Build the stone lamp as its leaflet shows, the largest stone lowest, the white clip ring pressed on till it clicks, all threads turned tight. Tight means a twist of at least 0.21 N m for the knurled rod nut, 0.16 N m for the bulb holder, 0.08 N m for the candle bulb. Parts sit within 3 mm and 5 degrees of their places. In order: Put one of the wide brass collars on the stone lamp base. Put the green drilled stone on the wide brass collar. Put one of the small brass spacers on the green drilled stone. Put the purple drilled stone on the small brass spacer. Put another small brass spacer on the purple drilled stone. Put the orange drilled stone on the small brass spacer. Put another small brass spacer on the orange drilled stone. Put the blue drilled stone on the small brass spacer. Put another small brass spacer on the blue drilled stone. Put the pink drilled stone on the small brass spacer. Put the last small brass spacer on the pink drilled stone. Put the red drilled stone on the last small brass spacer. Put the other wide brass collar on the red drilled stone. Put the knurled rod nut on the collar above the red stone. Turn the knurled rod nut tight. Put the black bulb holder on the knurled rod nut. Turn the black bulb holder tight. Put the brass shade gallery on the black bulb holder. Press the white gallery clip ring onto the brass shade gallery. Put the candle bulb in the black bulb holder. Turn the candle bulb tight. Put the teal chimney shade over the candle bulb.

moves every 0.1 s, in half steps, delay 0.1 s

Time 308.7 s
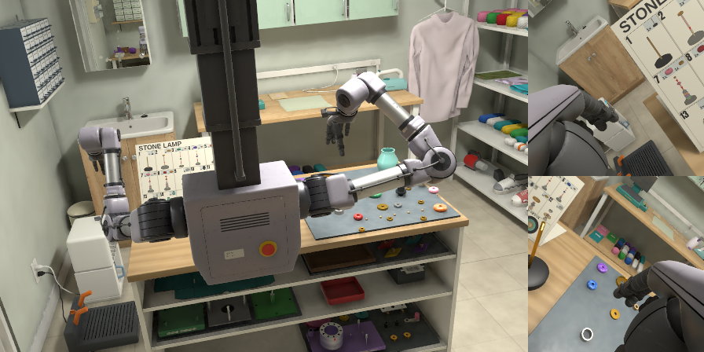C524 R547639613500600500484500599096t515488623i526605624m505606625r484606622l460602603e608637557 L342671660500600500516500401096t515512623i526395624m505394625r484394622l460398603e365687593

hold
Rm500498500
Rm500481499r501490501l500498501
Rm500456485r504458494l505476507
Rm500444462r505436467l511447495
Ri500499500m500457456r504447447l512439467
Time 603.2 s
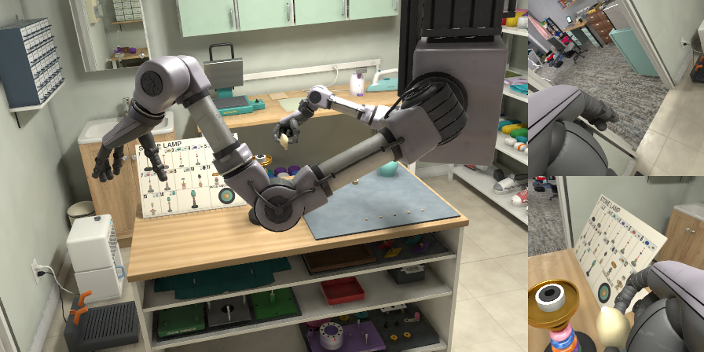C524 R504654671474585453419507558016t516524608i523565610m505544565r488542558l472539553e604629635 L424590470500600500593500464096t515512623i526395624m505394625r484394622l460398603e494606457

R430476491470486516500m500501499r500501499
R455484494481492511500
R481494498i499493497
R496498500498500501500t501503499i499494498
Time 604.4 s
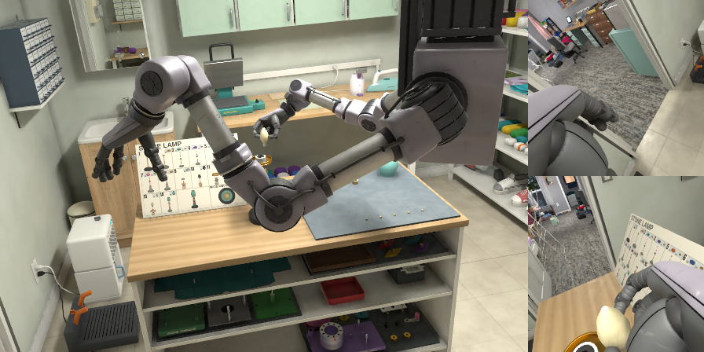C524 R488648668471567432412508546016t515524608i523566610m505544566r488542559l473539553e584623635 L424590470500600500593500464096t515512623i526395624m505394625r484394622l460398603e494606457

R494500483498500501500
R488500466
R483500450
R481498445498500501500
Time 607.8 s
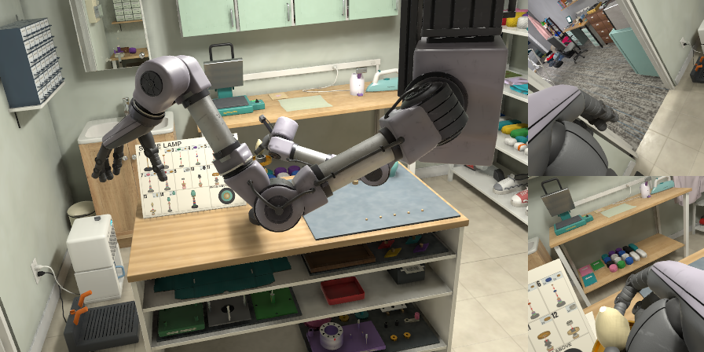C524 R483654657434565537555509583016t516524608i522564610m505545563r488543556l472540551e569645581 L424590470500600500593500464096t515512623i526395624m505394625r484394622l460398603e494606457

R497498499502546499500t500499500i500500501r500499501l500500501
R498498501500524500500i500500499
Rt501499499i500500499
R499500503499502498500t501498500i500501499
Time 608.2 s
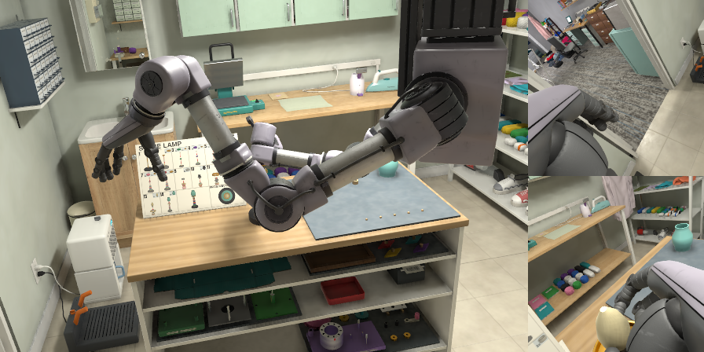C524 R484654657451565558580508559018t515523609i523566611m505545563r488542557l472540552e558638581 L424590470500600500593500464096t515512623i526395624m505394625r484394622l460398603e494606457

Rt501496500i500503500
Rt501493501i501508500m500499504r500499502l500499502
Rt500495500m500500506r500499505l500499504
R500498500497492499500t500499500i501504500m500500506r500499505l500499504
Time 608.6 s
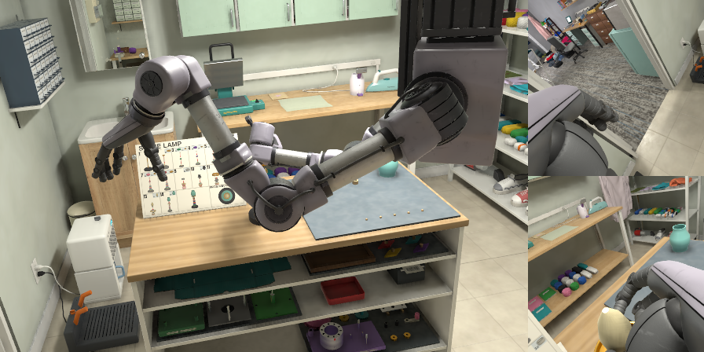C524 R484654657451565558581508559023t516519609i523569610m505545564r488542557l472540552e557638581 L424590470500600500593500464096t515512623i526395624m505394625r484394622l460398603e494606457

R505490502492458497500t500502500m500500506r500499506l500499504
R510484502486424493500t500503500m500499505r500499505l500499504
R511488506490406487500m500499504l500499503
R503492507496402486500
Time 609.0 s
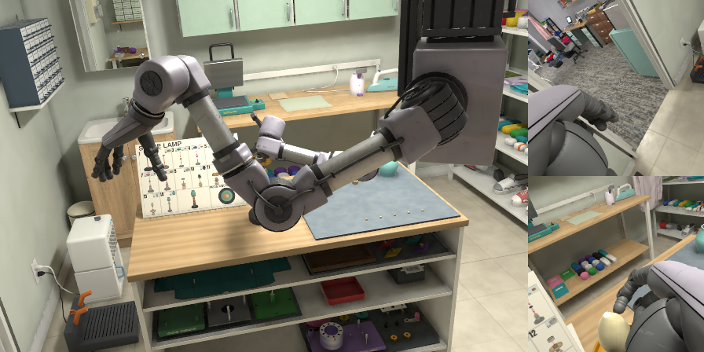C524 R484653657440570538561510578026t516518609i523574610m505544572r489540564l473538557e565643581 L424590470500600500593500464096t515512623i526395624m505394625r484394622l460398603e494606457

R502496508498402486500m500500501r500500501
R500496509499404485500m500500501
R498496510503402483500
R495500509506400484500
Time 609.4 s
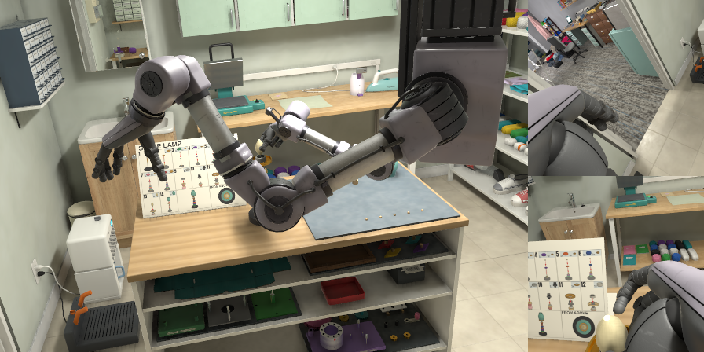C524 R484652657437577491497509600024t516519609i523573610m505543574r489540566l473538559e579647596 L424590470500600500593500464096t515512623i526395624m505394625r484394622l460398603e494606457

R495500509507404488500
R495498509508402489500
R494498507511404490500
R492496506514402491500
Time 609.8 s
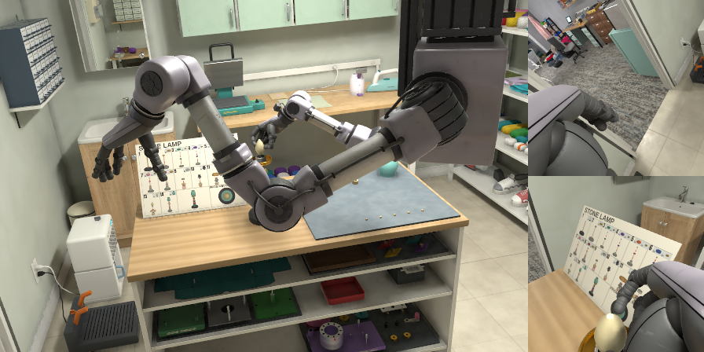C524 R484652657465584459432507573024t516519609i523573610m505543574r489540566l473538559e583639617 L424590470500600500593500464096t515512623i526395624m505394625r484394622l460398603e494606457

R493498503513404494500
R493498503514406498500t500502500i500497500
R494502496514408502500t500505500i500495500
R496506491512414503500i500495500
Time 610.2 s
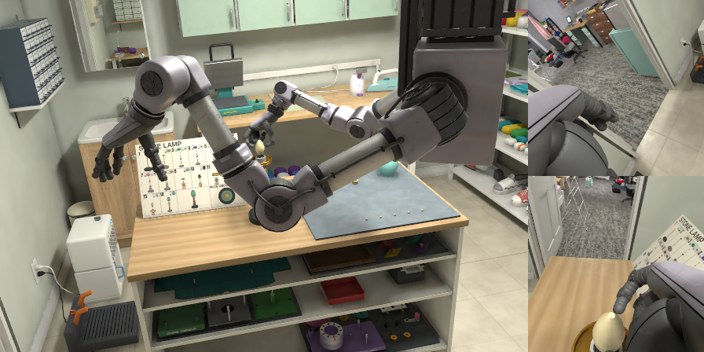C524 R484652657500590456401505511024t516519609i523573610m505543574r489540566l473538559e569623626 L424590470500600500593500464096t515512623i526395624m505394625r484394622l460398603e494606457

R498504492510444502500i500495500
Rt500502500i500499500
Rt500498499i500498499
R501502502500502500500t500502499i500495498m500500498r500500498l500500499
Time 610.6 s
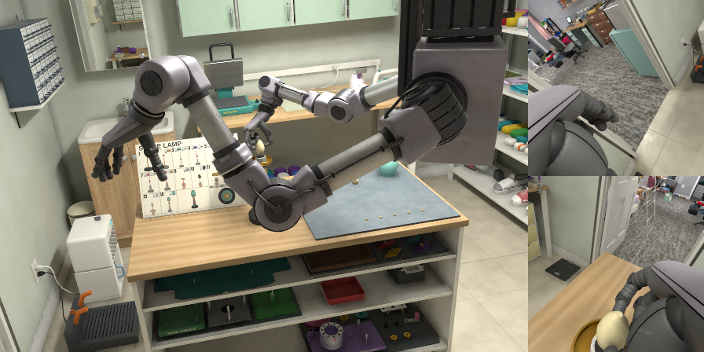C524 R484653656515593465405504471017t516524609i523568610m505543574r489540566l473538559e557610627 L424590470500600500593500464096t515512623i526395624m505394625r484394622l460398603e494606457

R501502502500520500500t500506498i499491496m500500497r500500497l500500497
R504502503502544499500t500508498i499490496m500500497
R507504501502572499500t500509497i499490496m500500497r500500497
R507502501500592500500m500500497r500500497l500500498
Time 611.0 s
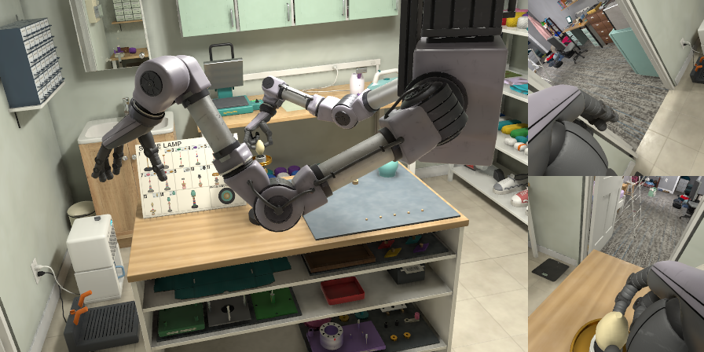C524 R484653657510593464401505485015t515525608i523566609m505543572r489540564l473538557e562617626 L424590470500600500593500464096t515512623i526395624m505394625r484394622l460398603e494606457

R508502498498602501500t501509497m500500497l500500498
R508504498498606501500m500500497r500500497l500500498
R505504497499610503500t502509497i499490496m500500497l500501498
R505504496501610502500
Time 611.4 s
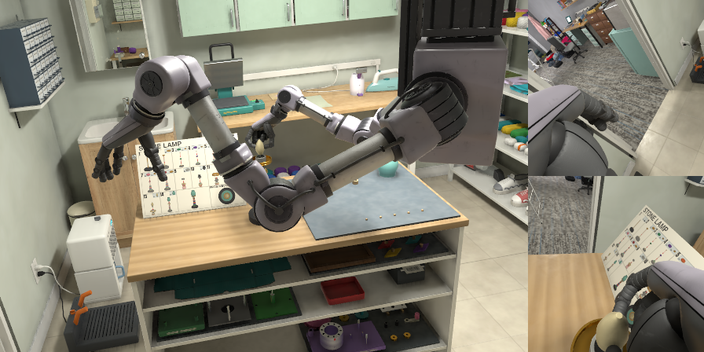C524 R484653657484593466416505554015t515525608i523566609m505544568r489540560l473538554e576635618 L424590470500600500593500464096t515512623i526395624m505394625r484394622l460398603e494606457

R505502496500612500500m500500497r500501497l500501498
R502502495502612499500
R500504496502610499500
R497504495502610499500m500501498r500501499l500501499
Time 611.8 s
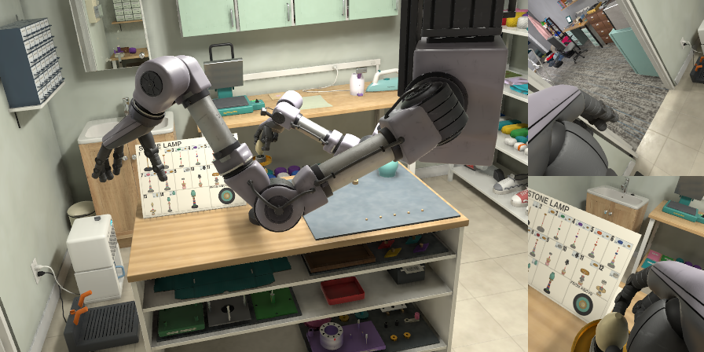C524 R484653657464592488480505598015t515524608i523565609m505544565r488541557l473539552e570642598 L424590470500600500593500464096t515512623i526395624m505394625r484394622l460398603e494606457

R496502495501608497500
R496502495501608497500
R495502498502606499500
R493504499502602499500t504509497i499491496r500501500
